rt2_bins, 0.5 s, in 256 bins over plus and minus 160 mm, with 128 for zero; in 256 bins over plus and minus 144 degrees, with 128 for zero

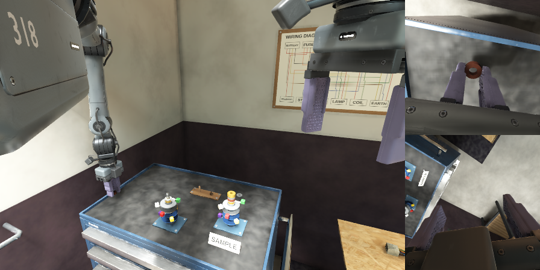R 386 -64 455, 0 0 -100, 0 -100 0, 94. L 20 591 44, 1 0 -100, 68 73 0, 25. Base. Camera 149 -244 542, 28 90 -33, 95 -31 -3

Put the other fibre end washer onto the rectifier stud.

0 128 128 128 128 128 128 0 200 51 170 128 128 127 255 128 128 128
